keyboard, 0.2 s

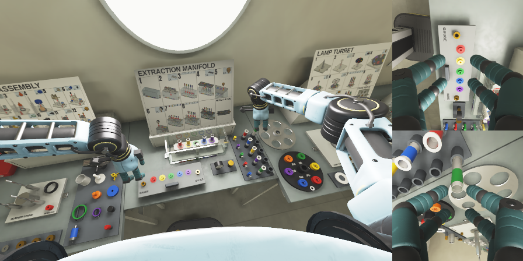R 327 595 441, 36 93 -13, 32 0 95, 22, tips 19 -19 131, 19 19 131, -19 18 131, -19 -18 131. L -210 512 188, 0 100 0, -21 0 98, 31, tips 19 23 131, 19 -23 131, -19 -23 131, -19 23 131. Base. Head -5 55. Camera 717, 0 82 57, 100 0 0

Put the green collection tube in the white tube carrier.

R> f2 s1 L> x1
